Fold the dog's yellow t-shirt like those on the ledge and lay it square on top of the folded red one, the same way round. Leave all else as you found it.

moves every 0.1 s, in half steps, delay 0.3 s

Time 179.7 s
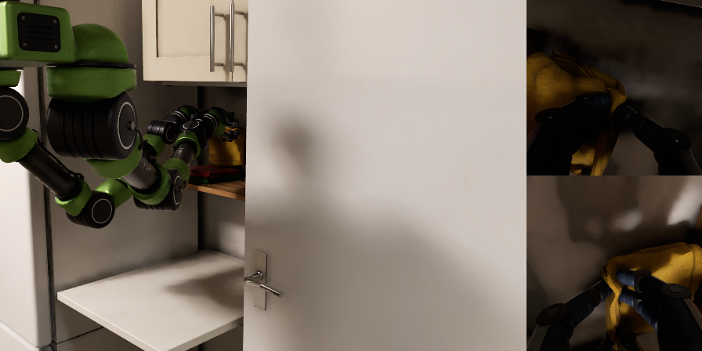C510 R472538686543529585485596475002t500491645i512510646m488509647e435565550 L451538704559529575504405532001t500508645i512489646m488491647e378588596

R476528469494500504500 L475528471494500504500
R476528469495500507500 L475528471492500503500
R478526469495502507500 L477528471492500503500
R479526472495502507500 L479526472493500501500
R481524473495502507500 L481526473495500502500
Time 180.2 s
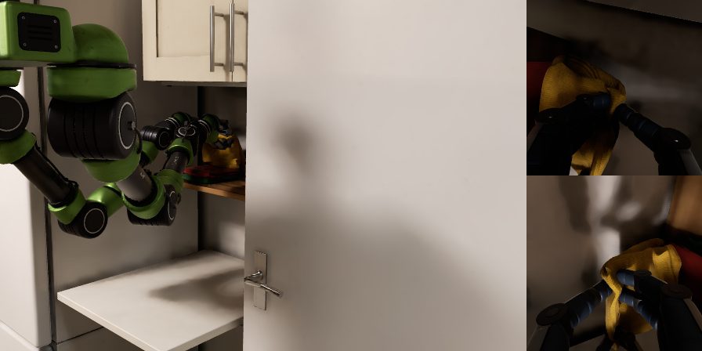C510 R467545680542534584483594471002t500491645i512510646m488509647e433572546 L446544699558533575507407536001t500508645i512489646m488491647e374593591

R482520475497502507500 L483520478495500502500
R487516480 L486516481
R493508486 L492506488497500501500
R497504492499500502500
hold
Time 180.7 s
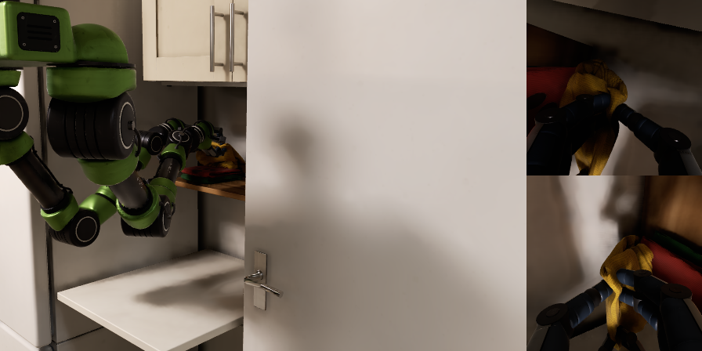C510 R463550675541539582478592468002t500491645i512510646m488509647e430577542 L442550694557538573508409541001t500508645i512489646m488491647e371597586

hold
hold
R503486497501500498500 L501488498
R505474498503500497500 L503476499503500497500
R508460501504500495500 L506460502504500495500
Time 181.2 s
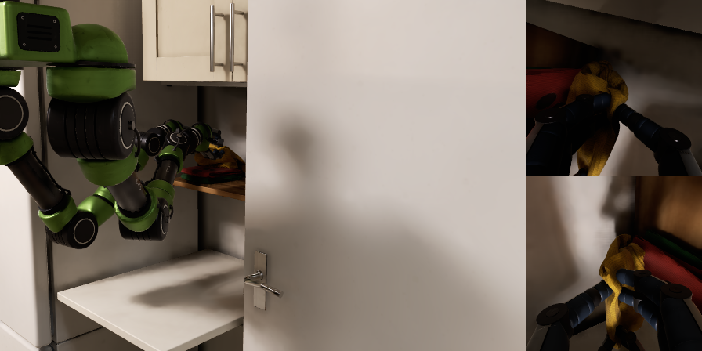C510 R462552674541540582477592468001t500491645i512510646m488509647e430578542 L441551693557539573508409542001t500508645i512489646m488491647e371597586

R510452506507500494500 L510450506507500494500
R513444510507500494500 L514444512507502494500
R517442516509500495500 L517442516508502497500
R522444520509500495500 L521444522510500497500
R527444524509500495500 L524446525510500497500
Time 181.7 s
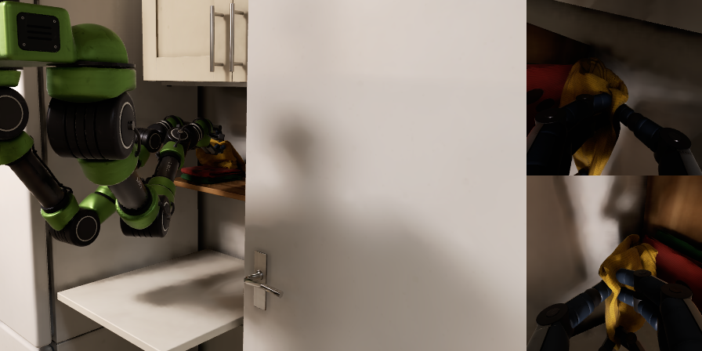C510 R463545675542536583479593470002t500491645i512510646m488509647e431575544 L442545694558535574506408539001t500508645i512489646m488491647e373594589

R530450527509498495500 L530450527510500497500
R532454528509498495500 L531452530510500497500
R535458531507500494500 L534458533508500497500
R536460534506500496500 L535462536508500497500
R535468536506500496500 L537470537506502496500
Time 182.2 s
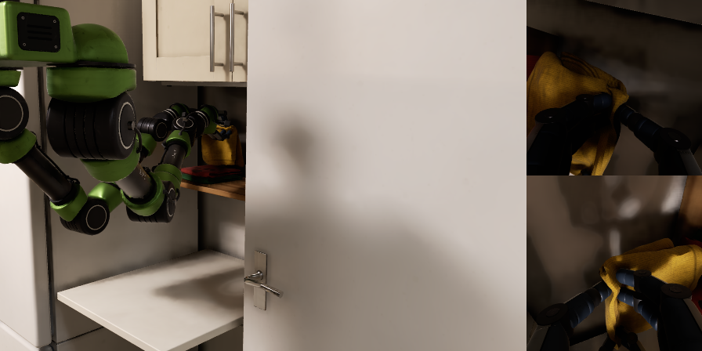C510 R468534681543529585483595476002t500491645i512510646m488509647e434566550 L447533700559529575504406533001t500508645i512489646m488491647e378587596

R536480534505502498500t500513494i500491496m500489495 L535480536
R532492528t500511495i500492497m500490496 L530492532503502497500
R524496521t500510495i500493497m500491496 L523498524
R513498510 L513500512
L506498502
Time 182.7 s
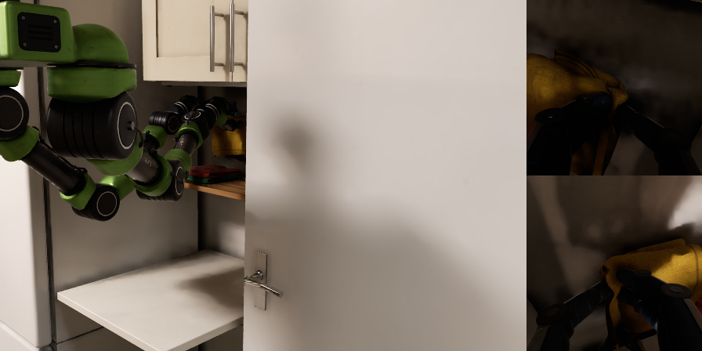C510 R476527690545525586486597480001t500491645i512510646m488509647e438553556 L455527709560525576503404529001t500508645i512489646m488491647e383579602

hold
hold
hold
hold
hold
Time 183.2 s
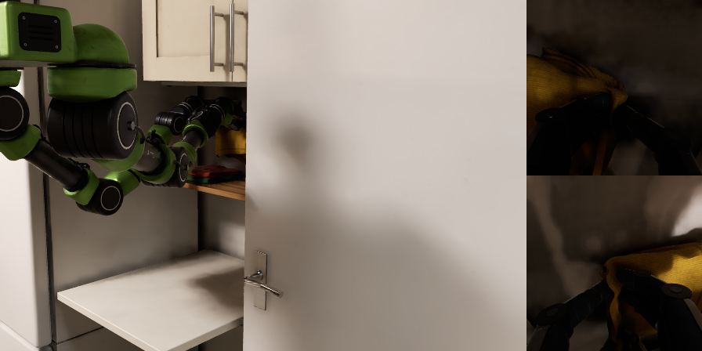C510 R479528693545524586486597480001t500491645i512510646m488509647e439549557 L458527712561524576502404528001t500508645i512489646m488491647e384578603

R499496491
R498496488
hold
hold
hold
hold
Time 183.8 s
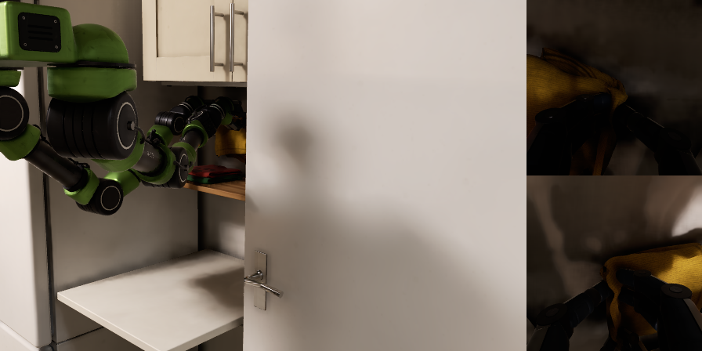C510 R479528693545524586486597480002t500491645i512510646m488509647e439550557 L458527712561524576502404529001t500508645i512489646m488491647e384578603

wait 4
R501502492498500499500 L500502496499500502500
R502510494496498499500 L501510498499500504500
R502522494494496498500 L501520498498498506500
R502530494494496500500 L503526499500498506500
R502534494 L501530496500498506500
R501532492497498503500 L501530496498498506500
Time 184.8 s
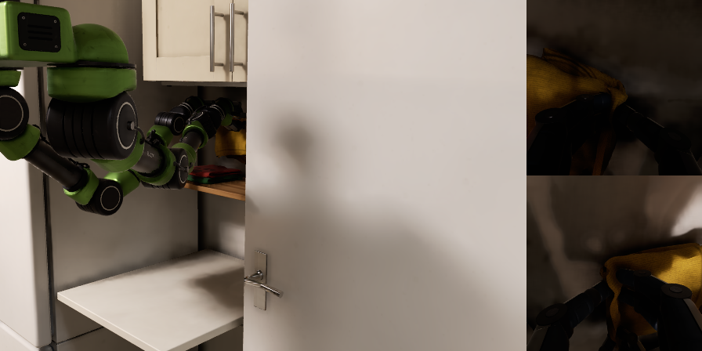C510 R479529693544526586487597478002t500491645i512510646m488509647e439550557 L458529712560526576504404529001t500508645i512489646m488491647e384578603

R501528492497498503500 L500526496
R499522491499500504500 L500518496499498504500
hold
R499504493 L500502496
hold
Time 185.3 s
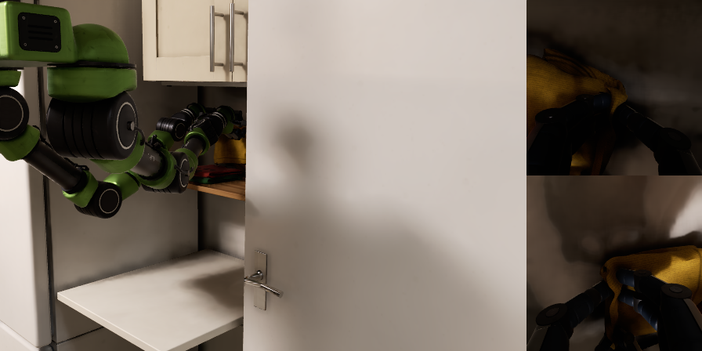C510 R479537693543529586486596475002t500491645i512510646m488509647e440552556 L458536712558529576507405531001t500508645i512489646m488491647e383580601

hold
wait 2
R494496487499500502500 L495496491
R489496480500500504500 L489496485498500499500
R480496470500500506500 L480496475497500501500
R472496463500500506500 L472496467496498500500
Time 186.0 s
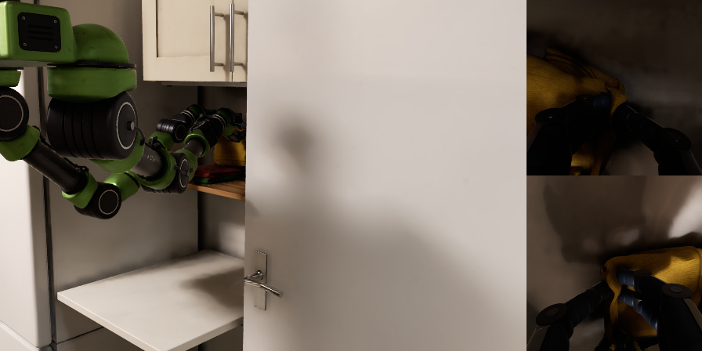C510 R479538693543529586485596475001t500491645i512510646m488509647e439553556 L458536712558529576507405531001t500508645i512489646m488491647e383580601

R468498457497500507500 L468500461495498502500
R466500456495498507500 L466502461494496504500
R466502456494500504500 L466506461494498504500
R467508459495500502500 L468508461493500501500
R469512459494504500500 L469512464492502499500
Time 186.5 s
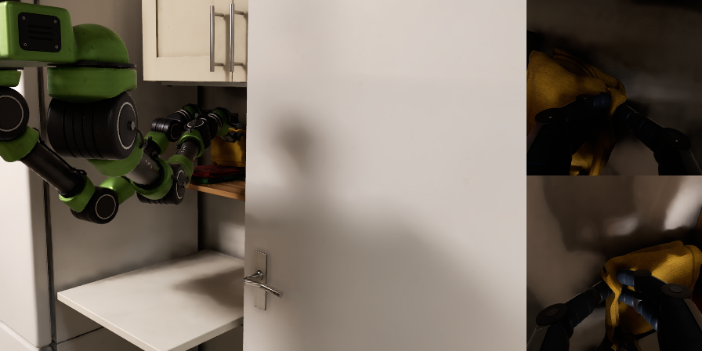C510 R474538688541532585480595474001t500491645i512510646m488509647e436562552 L453536706557532576507406534001t500508645i512489646m488491647e380585598

R472514463494504500500 L470514466491502496500
R476510469496504500500 L475514471493502497500
R484510476 L481510477494502498500
R492504484498502499500 L489506485
hold
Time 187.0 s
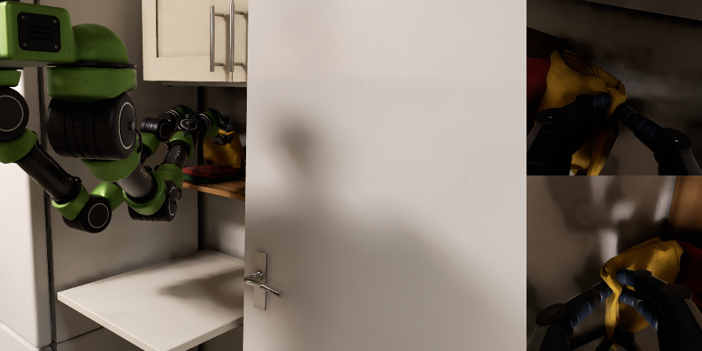C510 R467541680542537583479593470001t500491645i512510646m488509647e433570547 L446539699557536574508408539001t500508645i512489646m488491647e376590594

hold
R500498496
hold
hold
hold
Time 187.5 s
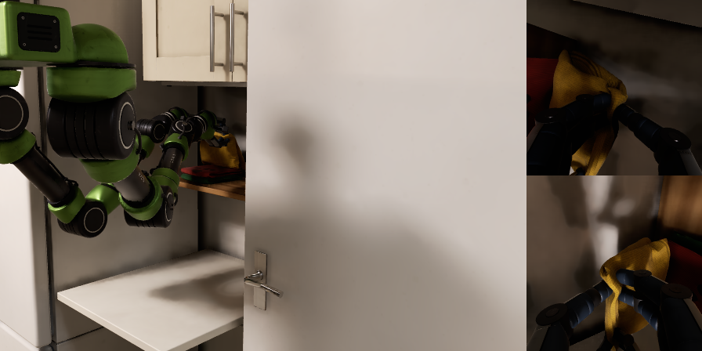C510 R466542678543538582479593469001t500491645i512510646m488509647e432571547 L445541697558537573507409541001t500508645i512489646m488491647e375591593

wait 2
R497500490499500502500 L497502492
R491504485 L491506485497500501500
R484510476497500503500 L483512478
R477516471497500503500 L477516471497498503500
R477522467496500505500 L476522469495498502500
R477524467496498505500 L476524469495498502500
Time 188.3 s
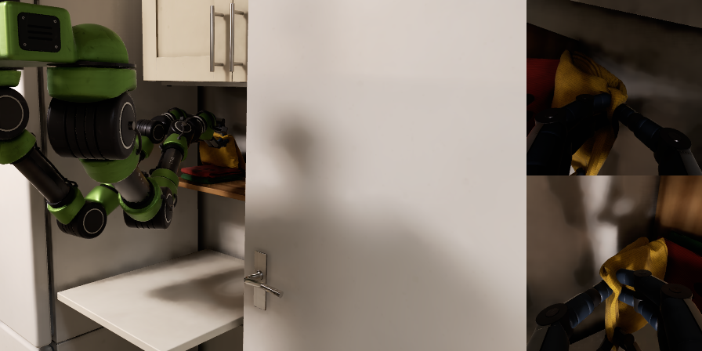C510 R464543676542539582478592468001t500491645i512510646m488509647e431573546 L443542696558538572508409542001t500508645i512489646m488491647e374592592

R478528469496498505500 L476528469494498504500
R477528471494498504500 L477530471496498505500
R477532471496500505500 L479532472496498505500
R479530472495500507500 L478536474494498504500
R481534473495500507500 L480534475494498504500
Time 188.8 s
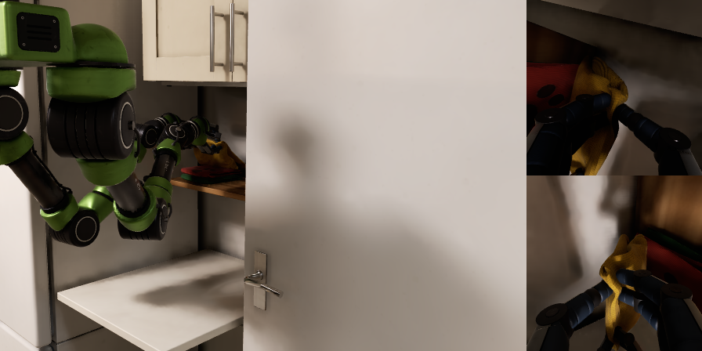C510 R459549670540543581475590465001t500492645i512510646m488509647e429579541 L438548689556542572509411545001t500508645i512489646m488491647e371597586

R483532474495498507500 L480536475494498504500
R484536476494498504500 L483536478496498505500
R485532479495498502500 L485536479496498505500
R488528482495498502500 L487530484496500505500
R491522485 L490522487497500503500
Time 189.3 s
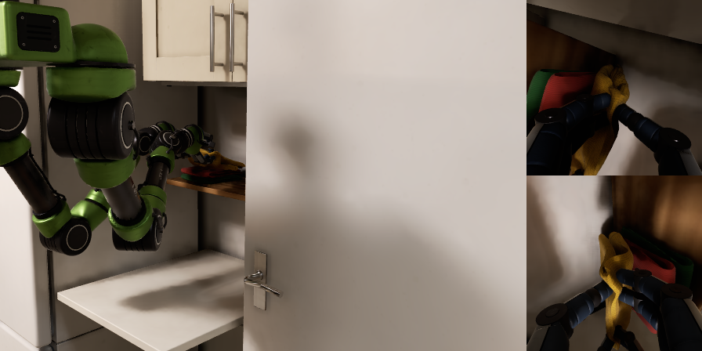C510 R455557665538548579472588461001t500492645i512510646m488510647e427584536 L434556684553547571511413549001t500508645i512489646m488491647e367601580

R493510491497500501500 L493510491
R496504494
L500500496
hold
hold
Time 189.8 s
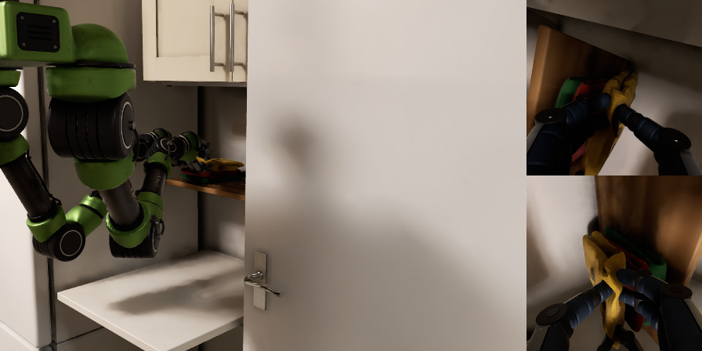C510 R452561663537550578471586458001t500492645i512510646m488510647e426586534 L432561682552549570513415550001t500508645i512489646m488491647e365603577

hold
hold
R501498496
R501498498
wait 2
R501498496
hold
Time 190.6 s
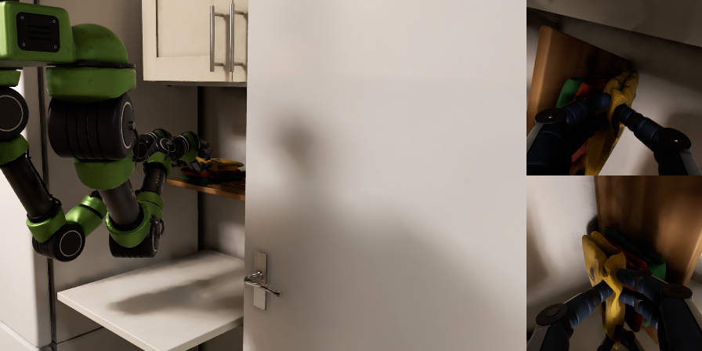C510 R453561664537550578471586458001t500492644i512510646m488510647e426586534 L432561682552549570513415551001t500508645i512489646m488491647e365603577

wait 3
R499502493 L498502495499500502500
R495508491499500502500 L495508491
R494514489 L493514491497500501500
R494514489499500502500 L494514489
R496510490499500502500 L495508491
hold
hold
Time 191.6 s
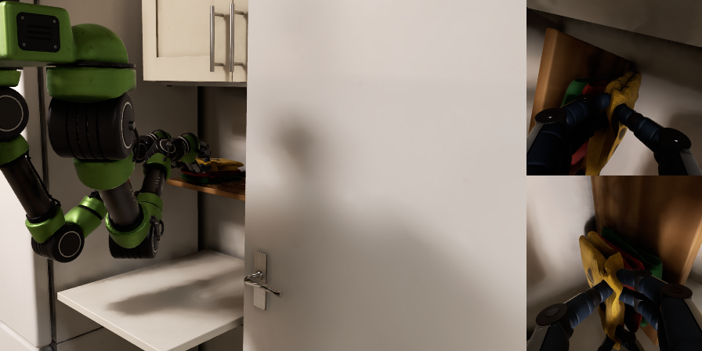C510 R452563663537551578470586458001t500492644i512510646m488510647e426587533 L431563682552550569513415551001t500508645i512489646m488491647e364604576

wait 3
R501494496 Li500507497m500510496
Rt500504498i500497499m500496498 L500494496t500495497i500503498m500505497
R501490496t500493500i500505500m500505499 L501492496t500506500i500495500m500495499
R500490496t500486501i500511501m500511500 L501490498t500514500i500490500m500488499
R500488496t500486501i500511500m500512500 L501490498t500515501i500490501m500488500
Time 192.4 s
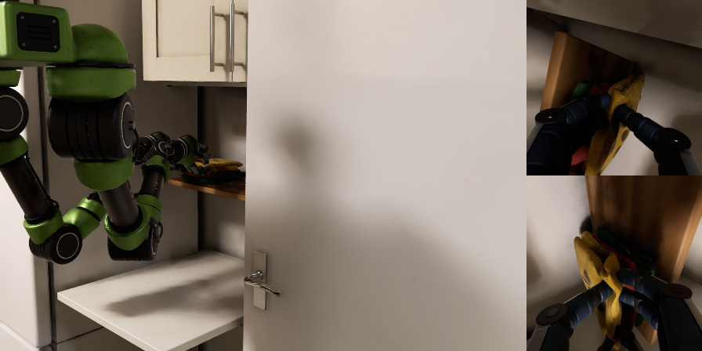C510 R452564662536552578470585457002t500492645i512511646m488510647e426587533 L430564681552550569513415552001t500508645i512489646m488491647e364604575

R499490497 L499490497
R499490497t500497500i500503500m500504500 L500490496t500504500
Rm500501500 L500492496i500499500m500499500
hold
hold
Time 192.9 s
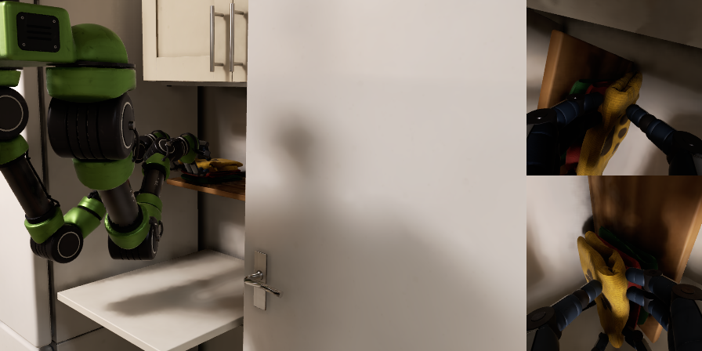C510 R452562662536552578470585457028t500477646i512522646m488522647e426587534 L430562681552550569513415552028t500523646i512478647m488478646e364604576

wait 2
R496500490 L495498491
R491500485 L489500485
R482500475 L482500475
R477498471 L478500469
R471500465 L473498465
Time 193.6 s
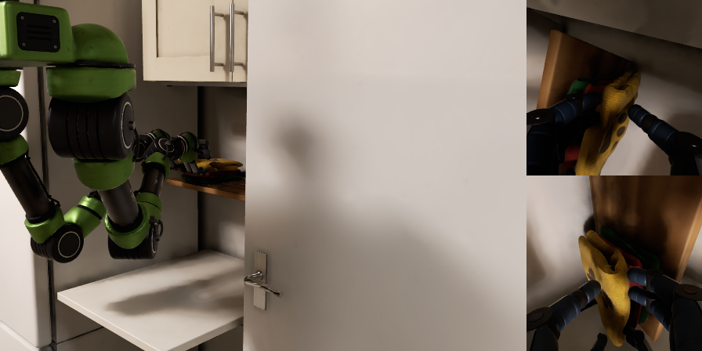C510 R451562661536552578470585457029t500477645i512522647m488522647e426587533 L430562680552550569513415552028t500523645i512478647m488478647e364604576

R469500464 L471498465
R469498464 L469498464
R473496465 L473496465
R477494471 L477496471
R484496476 L483496478
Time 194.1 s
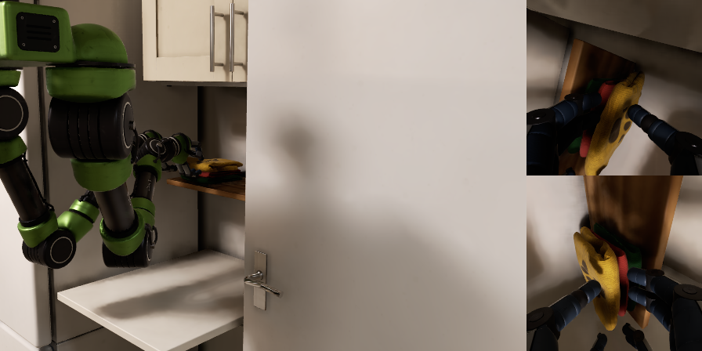C510 R445563655536551578470585457029t500477645i512522647m488522647e423591529 L424562674552550569513415552028t500523645i512478647m488478647e360606570

R491498485 L489496485
L495498491
hold
hold
hold
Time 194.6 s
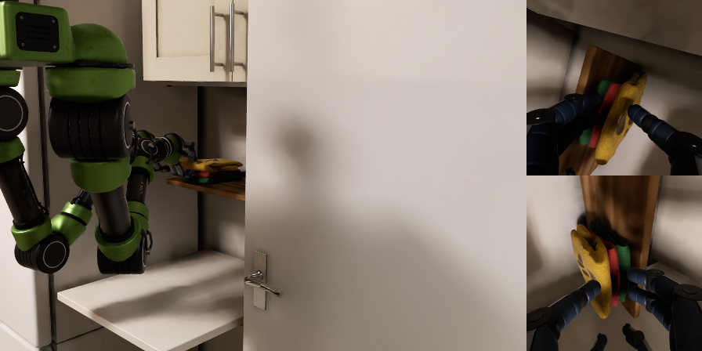C510 R442562651536552578470585457029t500477645i512522647m488522647e422593526 L420562670552550569513415552028t500523645i512478647m488478647e358608567

R496486488t500491500i500508500m500508500 L496486490497498501500t500509500i500491500m500491500
R494472478498502499500t500484500i500516500m500516500 L490472483t500516500i500484500m500484500
R490454466496504500500 L483454474496498500500
R488440461495504502500 L480442468496500500500
R493430465495504502500 L485428472496498500500
R502424473495506502500 L493420480495498502500
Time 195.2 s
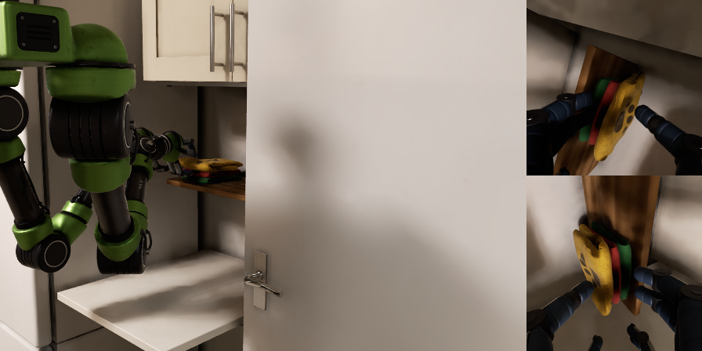C510 R441558648537552577470585457054t500464646i512535647m488534647e421592526 L419558668551552569513416553054t500536645i512465647m488465647e359607569

R510418480496506500500 L501416487
R512414486496504500500 L505416493495498502500
R512416487496504500500 L505416493
R510418487496504500500 L504418491497496501500
R507430488 L504430491
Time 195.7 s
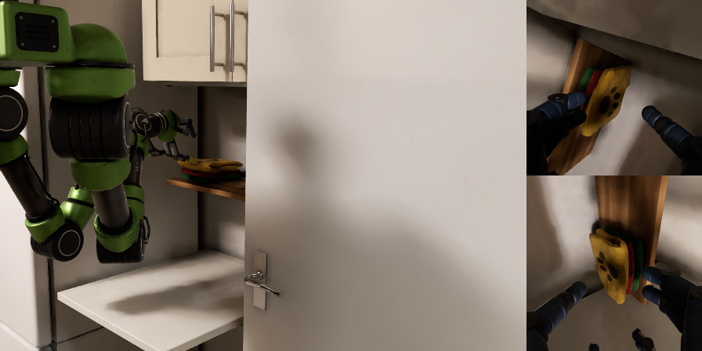C510 R441542643539556573467583455060t500461645i512538647m488538647e420587533 L417542665550555567513418556060t500539645i512462647m488462646e366601580

R504444489498502499500 L503444493499498502500
R503466493 L502466494
hold
hold
hold
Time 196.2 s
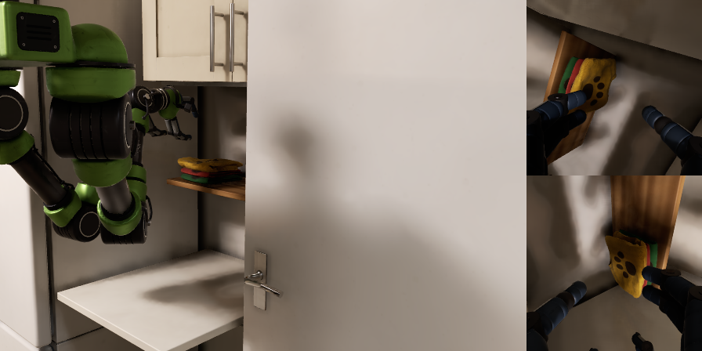C510 R443529642541557571466582453060t500461645i512538647m488538647e419579541 L418529664548556567513419558060t500539645i512462647m488462646e374593592

R504504500t500504500i500496500m500496500 L501504507500498500500t500496500i500504500m500504500
R512514503500498500500t500512500i500488500m500488500 L503510520500496500500i500503500m500503500
R522526509t500512500i500488500m500488500 L507520537501492503500t500488498i500509499m500509499
R532534513t500512500i500488500m500488500 L512526550503490503500t500497500i500502500m500502500
R536540519500498500500t500503499i500497499m500498499 L515530560505490504500t500489498i500509499m500509499
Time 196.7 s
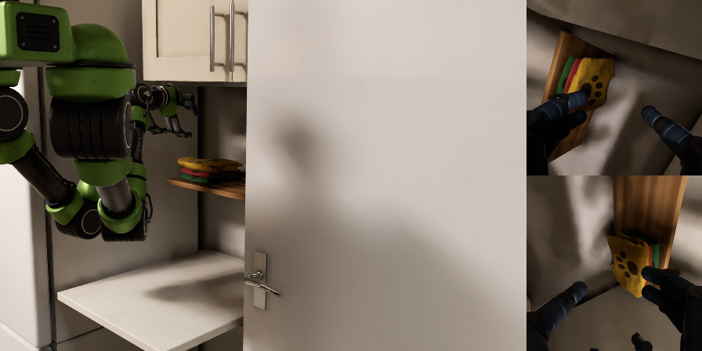C510 R443529642541557571466582453052t500465646i512534647m488534647e420579541 L418529665547556568513420558055t500537645i512464647m488464647e374592592

R541542521500496500500t500511497i500492498m500492498 L518532563505490504500t500503501i500499500m500499500
R542540524t500502500i500498500m500498500 L518532563505488504500
R544538524500496500500t500508498i500493499m500493499 L522534563503488503500i500496501m500496501
R547538528500496500500t500499501i500499501m500499501 L525532562501488507500
R550538531500496500500t500505499i500496499m500496499 L528532563502488512500
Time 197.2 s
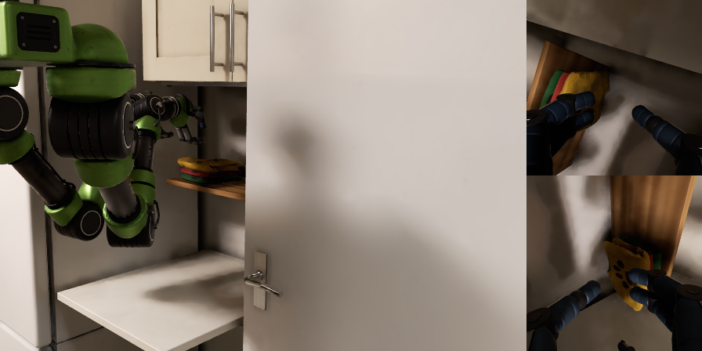C510 R451537647539558572467582452025t500480644i512522646m488522646e425582538 L421536679540556572511419557045t500531645i512469646m488469646e374593591

R555538535497496501500t500512496i500491497m500491497 L531530562500486515500t500501500
R558536538497494501500t500501500i500498500m500498500 L533532563500486517500
R561534542497494501500t500494503i500503502m500503502 L535530562498486516500
R561534542497494501500 L536530560498486516500
R554532541497494501500 L533530557497486518500
